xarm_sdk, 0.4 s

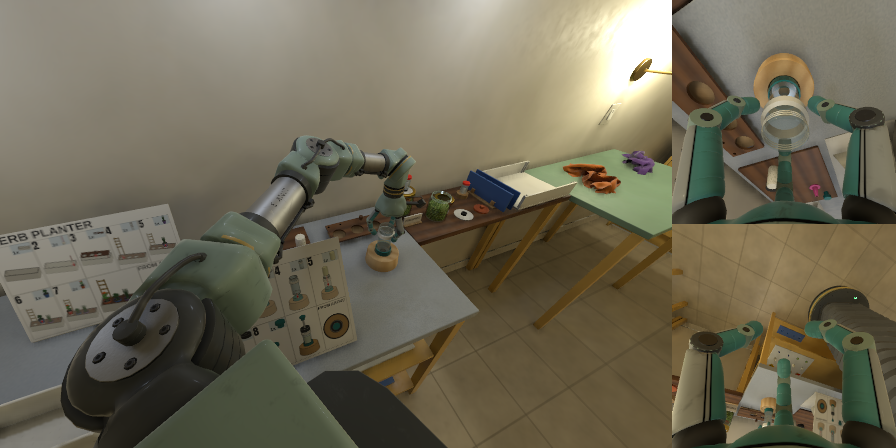R 546 -349 299, 0 0 -100, -88 48 0, 55, tips 0 -36 147, 31 18 147, -31 18 147. L 627 355 141, 0 -1 -100, -31 -95 1, 62, tips 0 39 146, 32 -21 146, -35 -18 146. Base. Head 44 40. Camera 89 61 673, 54 54 -65, 70 -71 0
right.set_servo_cartesian([546.4, -348.9, 299.0, -179.8, 0.0, -118.7])
right.set_gripper_position(331)
right.move_thumb(0.0, -35.8, 146.9)
right.move_index(30.7, 17.7, 146.5)
right.move_middle(-31.0, 17.9, 146.6)
left.set_servo_cartesian([627.3, 354.7, 141.2, 179.4, 0.1, -17.9])
left.set_gripper_position(369)
left.move_thumb(0.0, 38.9, 146.1)
left.move_index(32.4, -20.7, 146.0)
left.move_middle(-34.6, -18.4, 146.2)
base.move(0.0, 0.0, 0.0)
head.move(44.5, 39.9)

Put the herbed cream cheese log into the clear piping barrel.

right.set_servo_cartesian([546.4, -348.9, 298.9, -179.8, 0.0, -118.7])
right.set_gripper_position(330)
right.move_thumb(0.0, -35.8, 146.8)
right.move_index(30.8, 17.7, 146.5)
right.move_middle(-30.6, 18.2, 146.5)
left.set_servo_cartesian([617.8, 368.5, 194.0, 179.7, -0.1, -16.9])
left.set_gripper_position(326)
left.move_thumb(0.0, 35.4, 146.3)
left.move_index(30.3, -17.5, 146.2)
left.move_middle(-30.6, -17.2, 146.4)
